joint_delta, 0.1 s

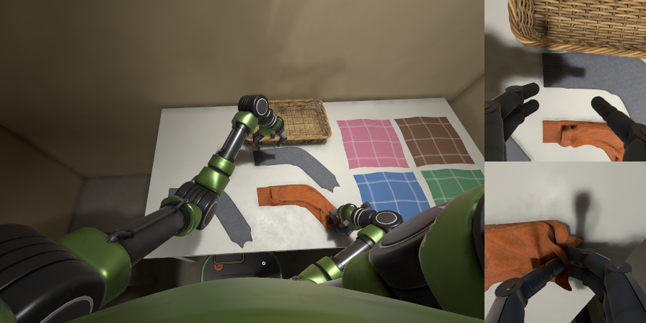R joints 61 -24 118 41 -98 88, 251 -376 827, 1 1 -100, -82 -57 -2, 0, tips 0 -8 143, 12 8 145, -12 8 145. L joints -31 29 74 34 -82 122, 560 -134 927, 0 0 -100, 0 -100 0, 65, tips 0 42 146, 12 -40 147, -12 -40 147. Torso joints 677. Base. Head -3 62. Camera 97 -5 1663, 47 -2 -88, -5 -100 0

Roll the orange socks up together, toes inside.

R436496521447527554500t500505498i500496499m500497499 L500500500500500500501t500500500i500500500m500500500 B500500500
